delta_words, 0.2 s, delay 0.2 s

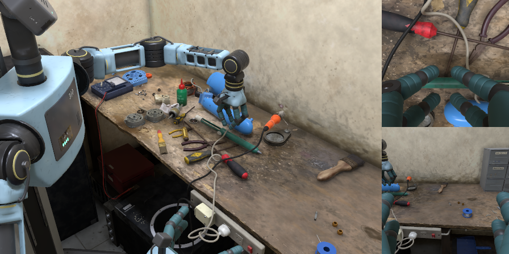R 29 545 461, 70 7 71, 71 1 -70, 112, tips 19 -66 131, 19 66 131, -19 66 131, -19 -66 131. L 138 689 1082, 0 100 0, -68 0 73, 12, tips 18 14 131, 19 -15 131, -19 -14 131, -19 14 131. Camera 812, 0 55 84, 100 0 0

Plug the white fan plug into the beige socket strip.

R right 0 tipaway 0 L right 2 down 1 away 5 tipaway 0 open 1t500500500i500500500m500499500r500501500
